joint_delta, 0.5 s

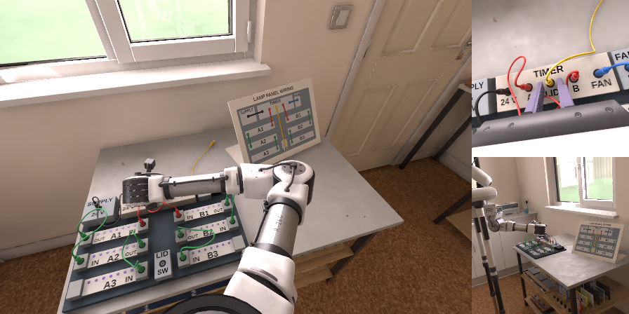R joints 46 81 -100 124 42 -81 83, 738 113 66, 57 0 -82, 0 -100 0, 26. Torso joints 589. Base. Camera 249 -23 655, 70 -20 -69, -28 -96 0

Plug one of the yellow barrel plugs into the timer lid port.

R529543561528613510412500 T499
